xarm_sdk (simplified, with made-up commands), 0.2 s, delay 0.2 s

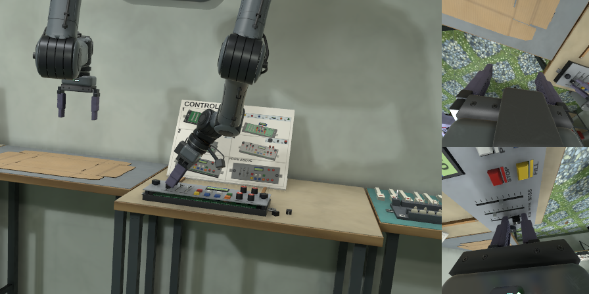R 155 -26 57, 7 50 -87, -99 13 0, 26. L 253 300 215, 0 0 -100, 0 -100 0, 94. Base. Camera -1247 -235 401, 99 5 -16, 7 -99 8
right.set_servo_cartesian([155.3, -26.1, 56.8, -179.9, 30.1, -97.3])
right.set_gripper_position(235)
left.set_servo_cartesian([252.9, 299.7, 215.4, -180.0, 0.0, 0.0])
left.set_gripper_position(850)
base.move(0.0, 0.0, 0.0)

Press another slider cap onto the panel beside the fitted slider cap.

right.set_servo_cartesian([155.1, -25.7, 70.9, -180.0, 30.1, -97.3])
left.set_servo_cartesian([252.8, 299.6, 215.4, -180.0, 0.0, 0.0])
